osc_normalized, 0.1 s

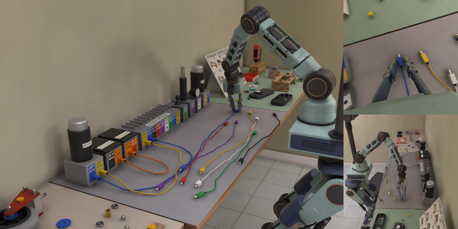R 487 -327 25, 1 -38 -92, -100 -2 0, 25. Base. Camera -190 1489 661, 48 -81 -33, -86 -50 -3

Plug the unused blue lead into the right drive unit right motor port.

[0.000, -0.003, -0.003, 0.000, 0.000, 0.000, 0.99, 0.000, 0.000, 0.000]
